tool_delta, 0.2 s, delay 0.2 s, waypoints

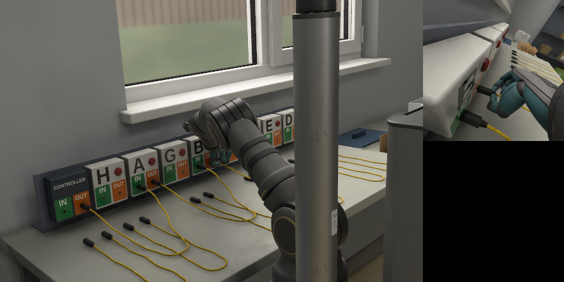R -6 439 1368, -24 91 33, 81 0 59, 0, tips 11 32 89, 15 46 93, 6 38 52. Base. Camera 487, -2 25 97, 100 6 0

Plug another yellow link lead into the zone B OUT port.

R502496502500501499500t505509496i502489493m500499501 B501500500
